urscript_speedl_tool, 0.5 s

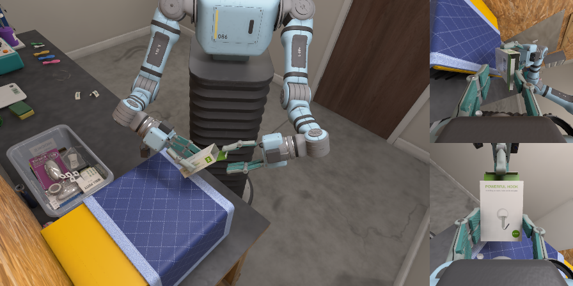R -24 610 500, 83 42 -37, -18 -43 -89, 74. L 82 583 493, -93 35 2, -30 -83 47, 48. Camera 902, 5 73 68, 100 -6 0

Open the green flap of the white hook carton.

speedl(in_tool([0.000, 0.000, 0.000, 0.00, 0.00, 0.00]), a=5) # right
rq_move(108) # right
speedl(in_tool([0.003, 0.036, -0.024, 0.27, 0.00, -0.01]), a=5) # left
rq_move(153) # left
